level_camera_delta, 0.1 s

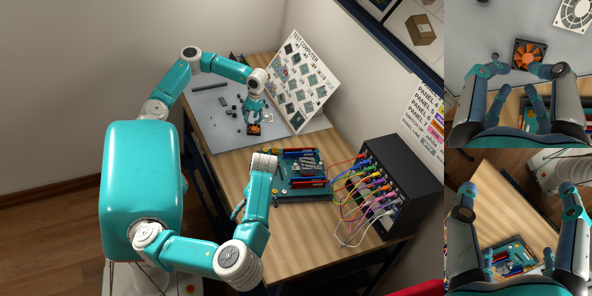R 161 1085 739, 0 100 -1, -35 0 94, 126, tips 0 -73 123, 72 0 123, 0 72 123, -72 0 123. L 194 1239 1317, 0 100 0, 60 0 80, 36, tips 0 26 123, 23 0 123, 0 -24 123, -23 0 123. Base. Camera 1326, 4 73 68, 100 -5 0

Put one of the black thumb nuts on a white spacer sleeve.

R500500500500500500500r500500500 L475510538500466500494t500497499i496500499m500504499r503500499 B500500500
